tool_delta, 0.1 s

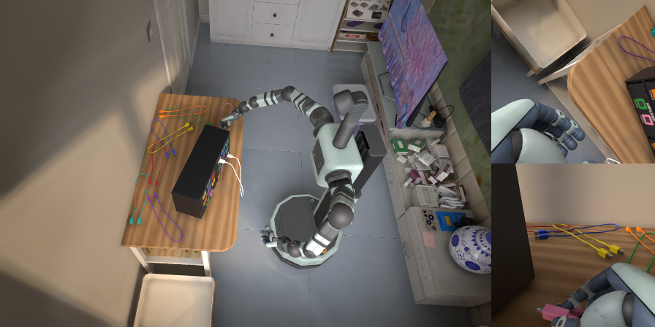R -49 1607 1288, -16 66 -74, -98 1 22, 1, tips 13 29 105, 13 50 106, 6 37 55, -8 34 49. L 169 1439 580, -36 19 91, 40 -85 33, 24, tips 12 -21 104, 18 -58 106, 3 -57 105, -10 -58 102. Base. Camera 1658, 5 83 55, 100 -5 0

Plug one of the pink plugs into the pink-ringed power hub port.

R502501498500500500499t501508498i501491497m500500500r500501499 L500500500500500500499t500500500i500500500m500500500r500500500 B500500500
